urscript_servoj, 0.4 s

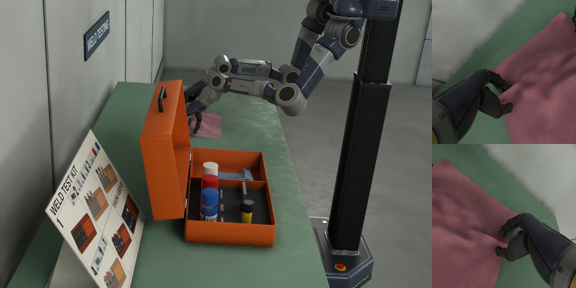R joints -19 26 9 69 -13 -59 17, 596 -103 15, 0 1 -100, 100 -5 0, 28, tips 15 23 125, 24 64 126, 6 68 125, -10 40 66, -22 39 59. L joints 29 44 -74 68 19 -54 41, 603 121 15, 0 0 -100, -100 5 0, 31, tips 15 -22 124, 24 -69 125, 7 -68 125, -10 -40 66, -21 -39 60. Torso joints 636. Base. Camera 555 2125 837, -3 -92 -40, -100 0 7
servoj([-0.3353, 0.4582, 0.1509, 1.2000, -0.2348, -1.0232, 0.2894]) # right
rq_move(180) # right
set_thumb([0.015, 0.023, 0.125]) # right
set_index([0.024, 0.064, 0.126]) # right
set_middle([0.006, 0.068, 0.125]) # right
set_ring([-0.010, 0.040, 0.066]) # right
set_little([-0.022, 0.039, 0.059]) # right
servoj([0.5007, 0.7653, -1.2943, 1.1888, 0.3278, -0.9457, 0.7081]) # left
rq_move(172) # left
set_thumb([0.015, -0.022, 0.124]) # left
set_index([0.024, -0.069, 0.125]) # left
set_middle([0.007, -0.068, 0.125]) # left
set_ring([-0.010, -0.040, 0.066]) # left
set_little([-0.021, -0.039, 0.060]) # left
set_torso([0.636])
set_base([0.000, 0.000, 0.0000])

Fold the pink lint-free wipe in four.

servoj([-0.3349, 0.4582, 0.1510, 1.1938, -0.2349, -1.0234, 0.2888]) # right
rq_move(225) # right
set_thumb([0.015, 0.031, 0.125]) # right
set_index([0.024, 0.053, 0.125]) # right
set_middle([0.006, 0.060, 0.125]) # right
servoj([0.4985, 0.7661, -1.2944, 1.1837, 0.3318, -0.9474, 0.7062]) # left
rq_move(204) # left
set_thumb([0.015, -0.027, 0.124]) # left
set_index([0.024, -0.061, 0.125]) # left
set_middle([0.007, -0.062, 0.125]) # left
set_little([-0.021, -0.039, 0.059]) # left
set_base([0.000, 0.000, 0.0002])
